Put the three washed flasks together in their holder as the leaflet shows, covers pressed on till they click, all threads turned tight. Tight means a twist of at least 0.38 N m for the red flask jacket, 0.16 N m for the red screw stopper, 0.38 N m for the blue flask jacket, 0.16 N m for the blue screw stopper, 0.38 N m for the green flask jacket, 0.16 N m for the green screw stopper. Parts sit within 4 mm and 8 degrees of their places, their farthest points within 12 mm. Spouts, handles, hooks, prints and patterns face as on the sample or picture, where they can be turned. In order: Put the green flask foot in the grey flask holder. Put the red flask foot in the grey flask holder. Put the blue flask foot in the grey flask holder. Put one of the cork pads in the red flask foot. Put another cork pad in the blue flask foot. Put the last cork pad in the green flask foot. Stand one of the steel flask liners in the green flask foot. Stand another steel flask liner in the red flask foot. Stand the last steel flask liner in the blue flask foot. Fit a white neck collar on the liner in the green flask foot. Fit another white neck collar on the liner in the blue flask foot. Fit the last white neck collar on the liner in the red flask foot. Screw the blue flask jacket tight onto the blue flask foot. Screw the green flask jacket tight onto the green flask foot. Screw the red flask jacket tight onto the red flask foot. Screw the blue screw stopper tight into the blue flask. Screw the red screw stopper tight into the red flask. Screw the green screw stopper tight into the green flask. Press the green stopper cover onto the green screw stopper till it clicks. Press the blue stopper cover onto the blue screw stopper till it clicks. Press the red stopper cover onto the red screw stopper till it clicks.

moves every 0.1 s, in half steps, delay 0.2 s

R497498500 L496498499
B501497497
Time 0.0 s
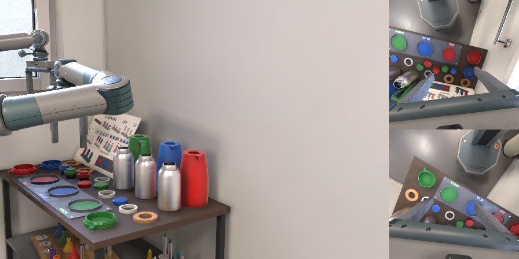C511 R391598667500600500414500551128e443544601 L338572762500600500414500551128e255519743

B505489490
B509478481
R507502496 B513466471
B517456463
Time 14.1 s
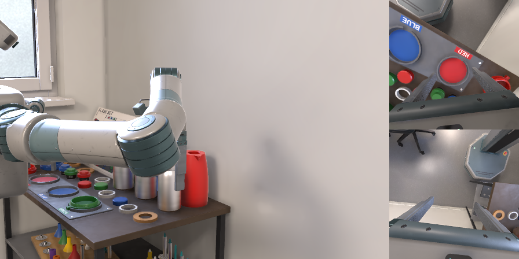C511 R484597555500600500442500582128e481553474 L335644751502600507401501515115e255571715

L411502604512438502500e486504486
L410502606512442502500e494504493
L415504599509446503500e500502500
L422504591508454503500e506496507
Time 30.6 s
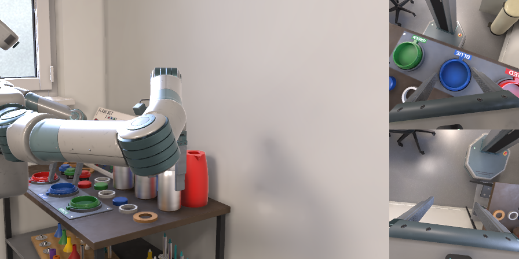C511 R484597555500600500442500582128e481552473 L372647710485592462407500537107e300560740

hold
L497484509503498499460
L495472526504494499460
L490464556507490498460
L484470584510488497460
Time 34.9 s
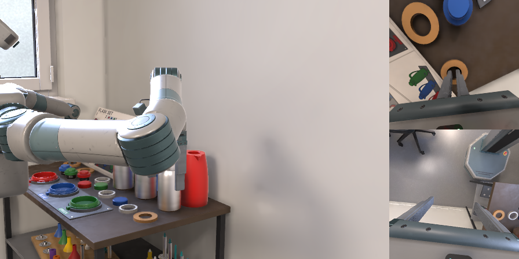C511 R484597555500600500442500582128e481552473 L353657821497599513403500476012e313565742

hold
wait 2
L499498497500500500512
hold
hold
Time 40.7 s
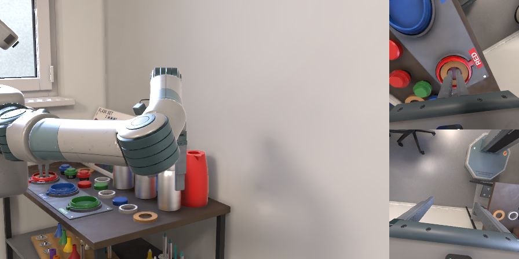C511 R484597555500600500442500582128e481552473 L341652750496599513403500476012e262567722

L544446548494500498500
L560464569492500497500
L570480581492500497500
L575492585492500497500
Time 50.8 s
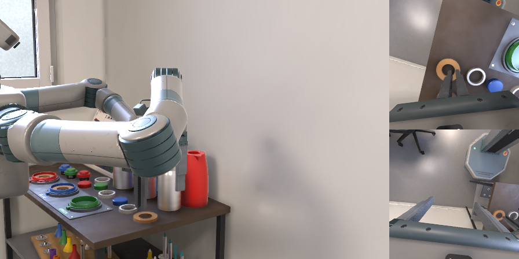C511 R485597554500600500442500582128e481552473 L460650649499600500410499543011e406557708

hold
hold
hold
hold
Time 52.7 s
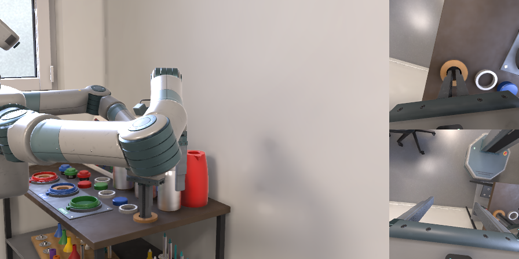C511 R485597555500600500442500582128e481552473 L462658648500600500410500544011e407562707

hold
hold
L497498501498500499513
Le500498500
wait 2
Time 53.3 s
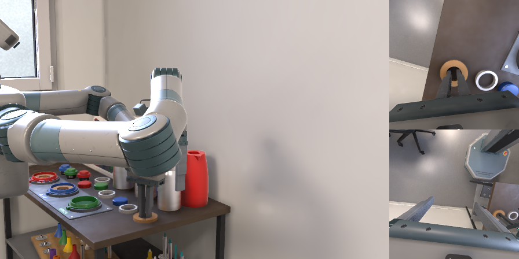C511 R485597554500600500442500582128e481552473 L462658648500600500410500544022e407562707

L496496499
L494484500
L485468505
L462460516
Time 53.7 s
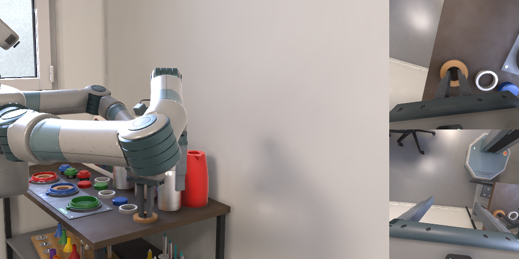C511 R485597555500600500442500582128e481552473 L461658648500600500410500544022e407561707

L435460525
L409464535500502500500e442464553
L393466542e429466561
L386468544
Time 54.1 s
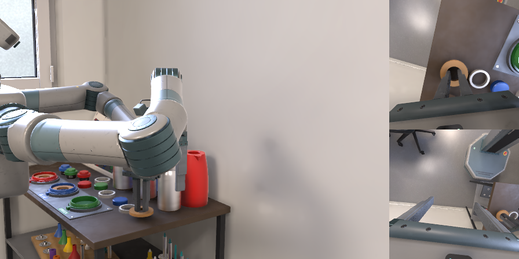C511 R485597554500600500442500582128e481552473 L454652651500600500410500544022e400556714

L382470544
L382472544
L381476546
L381478546e402482552
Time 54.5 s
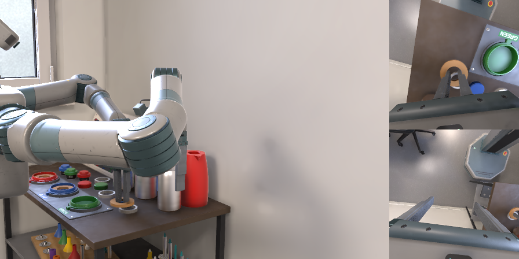C511 R484597555500600500442500582128e481552473 L435646659501600500411501545022e385551725

L384482545e399484548
L391490541499502502500e405492540
L403500537
L426514526
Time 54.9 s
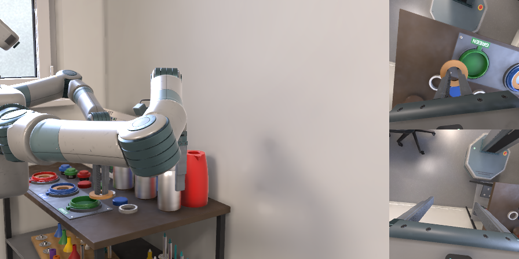C511 R484597555500600500442500582128e481552473 L415643666501600500411501545022e367549734

L451522518
L474518507502500501500
hold
hold
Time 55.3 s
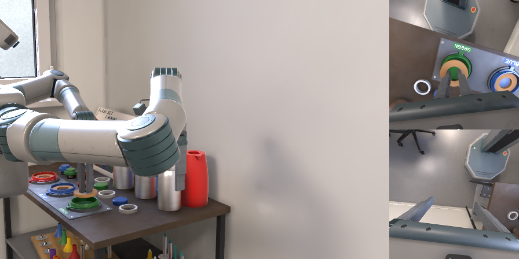C511 R484597555500600500442500582128e481552473 L403645671500600499411501546022e357551738

hold
L497500501
L497502501
L499510502
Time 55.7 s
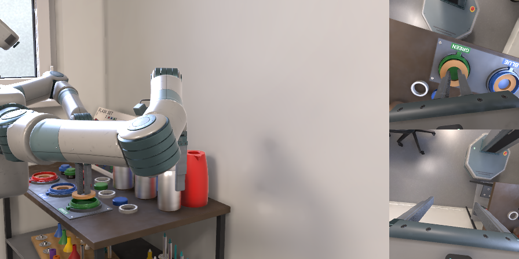C511 R484597555500600500442500582128e481552473 L402646671500600500411500546022e358551738

L499520502
L498526499
L498526499
L498526499
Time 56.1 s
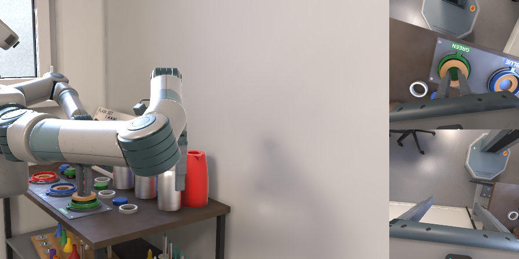C511 R484597555500600500442500582128e481552473 L403649671500600500411500546022e358554738

L498526499
L498524499
L497518501
L497510501
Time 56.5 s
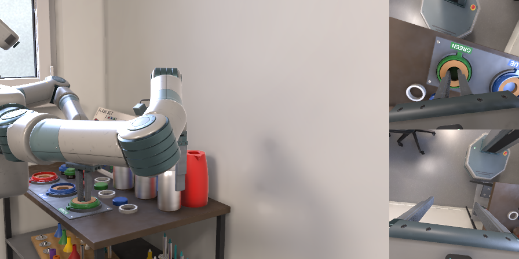C511 R484597555500600500442500582128e481552473 L403654671500600500411500546022e359557738

L497504501
hold
hold
L498500499500500500490
hold
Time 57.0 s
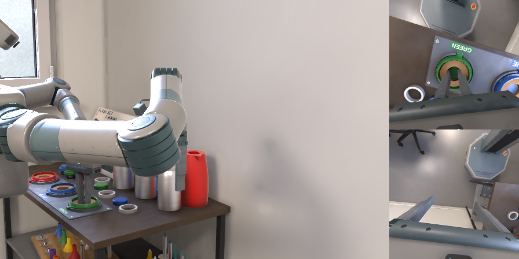C511 R484597555500600500442500582128e481552473 L403655671500600500411500546022e359558738

hold
L497498501
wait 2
R497496501 L498496499
R497488501e501488503 L498488499e504484499
R497474501e501476503 L498476499e504472499
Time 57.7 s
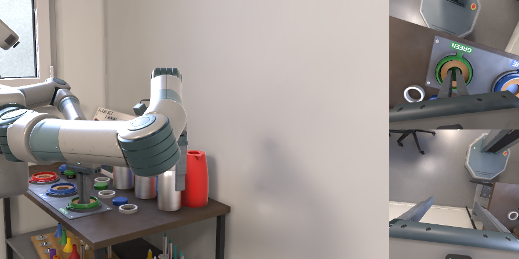C511 R484597555500600500442500582128e481552473 L403655671500600500411500546012e359558738

R496460499e501464503 L498462499e500460500
R496448499e503460503 L498450499e497456501
R496444499e503454503 L498446499e497450501
R497444501e504450506 L497444501e498448499
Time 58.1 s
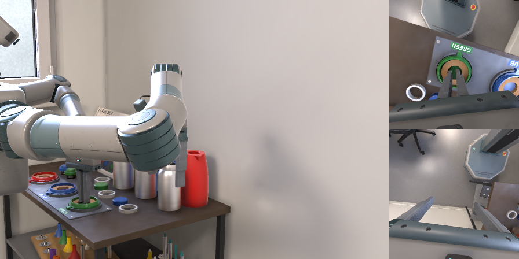C511 R484593555500600500442500582128e481547473 L403651671500600500411500546012e359552738

R497450501e503452503 L497452501e500452500
R497452501e503452503 L497452501e500452500
R497448501e503448503 L498448499e500450500
R497444501e501446503 L498444499e502448501
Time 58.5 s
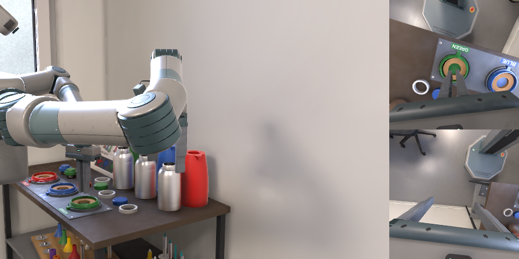C511 R484583555500600500442500582128e481539474 L403641671500600500411500546012e359544738

R497446501e501448503 L498448499e502450501
R496450499e501452503 L497452501e500452500
R496454499e501454503 L497454501e500454500
R498454499e502456501 L498454499e499456502
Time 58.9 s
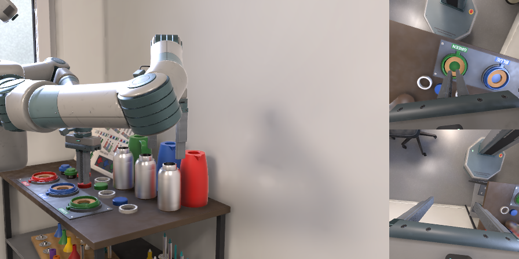C511 R484574555500600500442500582128e481529474 L403632671500600500411500546012e359535738

R497448501e503452503 L498450499e500452500
R497452501e503454503 L498454499e500454500
R496456501e503456503 L497456501e500456500
R496452501e501454503 L496452501e501454503
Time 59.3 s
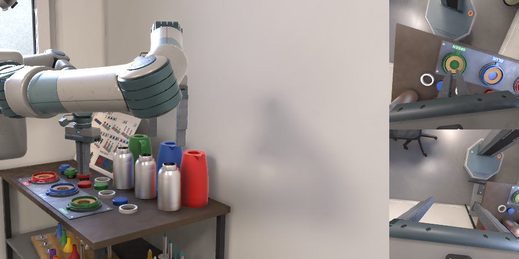C511 R485566555500600500442500582128e481521474 L403624671500600500411500546012e359526738

R498448499e501450503 L498448499e499452502
R498450499e501452503 L498452499e500454500
R498458499e501458503 L498458499e502460501
R496460501e503458503 L496462501e502460501
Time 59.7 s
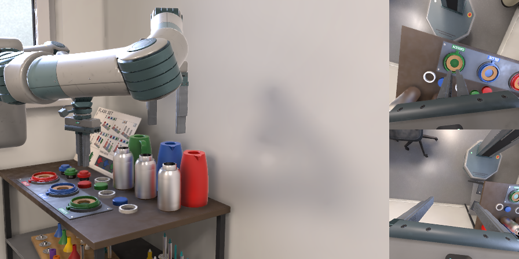C511 R485558555500600500442500582128e481513474 L403616671500600500411500546012e359518738

R496464501e502458501 L497466501e503462499
R496474501e502468501 L497476501e503472497
L498488499
R498494499
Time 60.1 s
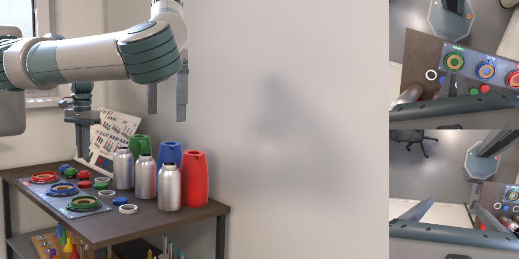C511 R484551555500600500442500582128e481506473 L403609671500600500411500546012e359512738

hold
hold
hold
L513492500500500500540
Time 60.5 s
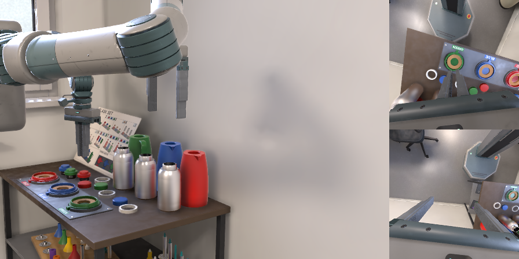C511 R485551555500600500442500582128e481506473 L403609671500600500411500546012e360511738

L532488501500500500540
L559486500500500500540
L580490502500500500515
L601492503
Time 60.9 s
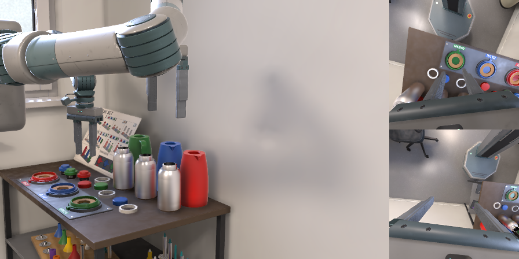C511 R484550555500600500442500582128e481506473 L408607672500600500411500546064e363510737

L614496503e571496469
L618498503e578496462
L621498502
L621498502
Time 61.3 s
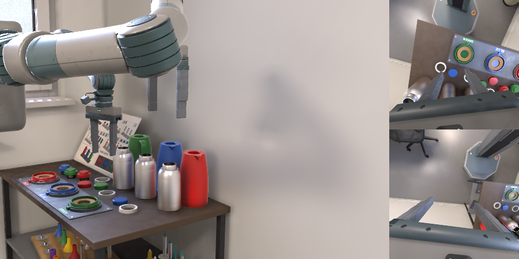C511 R485551555500600500442500582128e481506473 L427607672499600500411499546067e375509732

L620502503
L620502503
L620502503e572516450
L620502503e571514445
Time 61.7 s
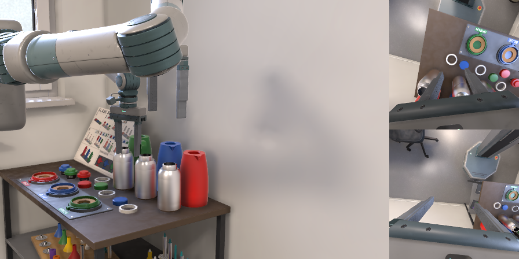C511 R485551554500600500442500582128e481505473 L448607672499600500411499546067e388511724

L618502503e573518439
L609504504e566522441
L597506503e559526445
L575508504e548522451
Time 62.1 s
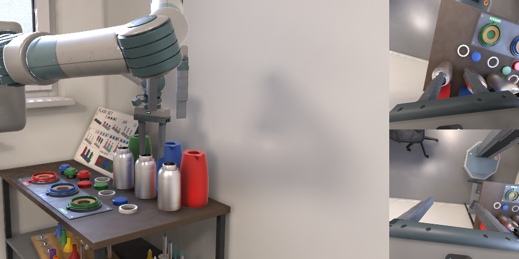C511 R485551554500600500442500582128e481506473 L470608673499600500411499546067e400514714

L552510502
L529506502
hold
hold
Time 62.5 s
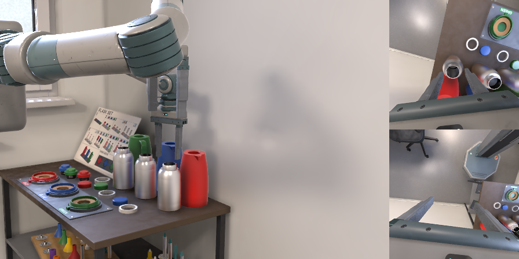C511 R485551554500600500442500582128e481505473 L481610673499600500411499546067e407517707

hold
L497510501
L497522501
L497534501
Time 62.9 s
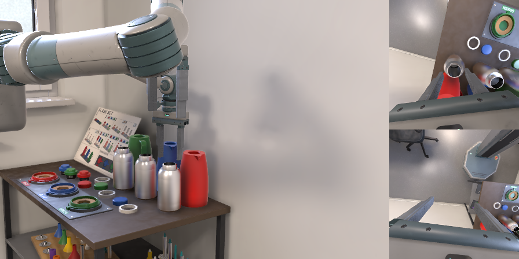C511 R485550555500600500442500582128e481505473 L481610673500600500411500546067e407517707

L497538501
L496532501
L496524501
hold
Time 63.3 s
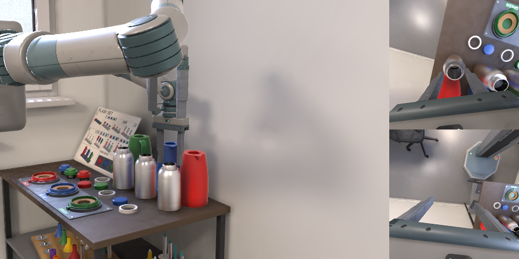C511 R485551554500600500442500582128e481505473 L481617673500600500411500546067e407521706

hold
L498500499
hold
hold
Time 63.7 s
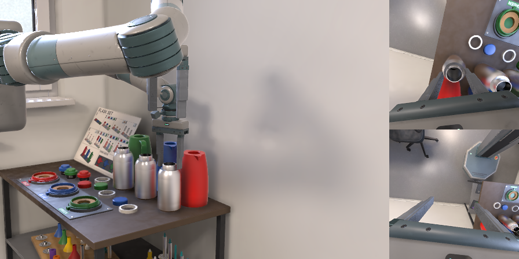C511 R485550554500600500442500582128e481505473 L481618673500600500411500546067e408522706

L497496501500500500460
L497496501500500500460
L497496501501500498460
L496496499501500498490
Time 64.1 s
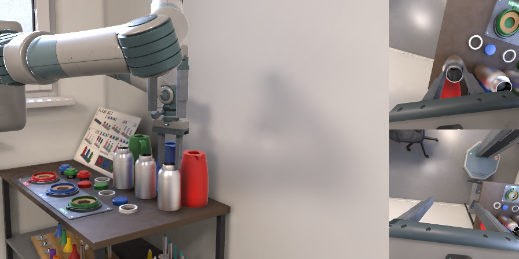C511 R485551554500600500442500582128e481505473 L481619673500600500411500546051e408523706

L496494501500500500490
L494480500500500500490
L487462500
R496498501 L464448500e478462526
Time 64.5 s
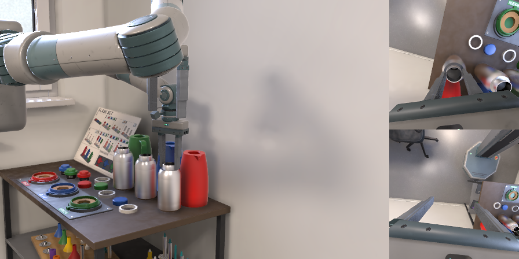C511 R485551555500600500442500582128e481505473 L481618673500600500411500546051e407522706

L432444499e461456543
L401452498e443452556
L379464498e436462560
L369476497497502501500e426470562
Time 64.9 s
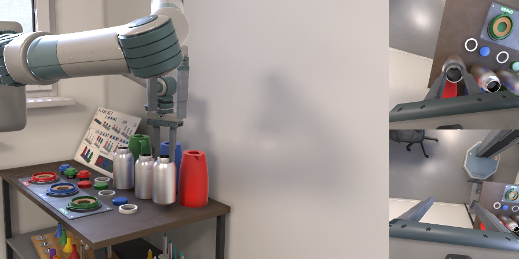C511 R485550555500600500442500582128e481505473 L472609673501600501411501546051e401515713

L365484497e423478559
L365486495e425484554
L363490497e425486549
L363490497499502502500e427488543
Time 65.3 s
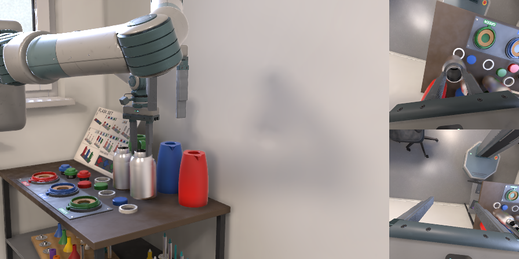C511 R484551555500600500442500582128e481506473 L450606673501600500412501547051e387510724

L363494497e425490541
L363492495
L365494495
L374496496
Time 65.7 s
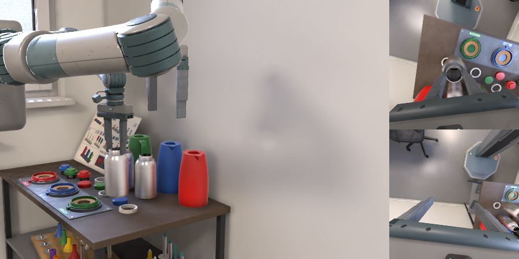C511 R484551555500600500442500582128e481505473 L427605672501600500412501547051e374507732

L388498497
L411502497
L437506498
L462504499
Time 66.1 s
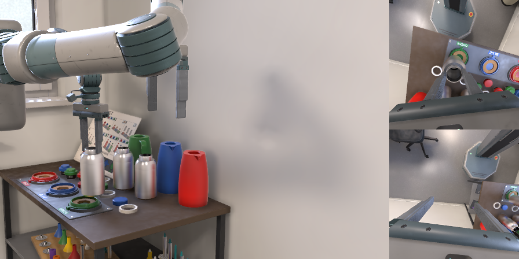C511 R484550555500600500442500582128e481505473 L407605671501600500412501547051e361509737

hold
hold
hold
L498498499500502500500
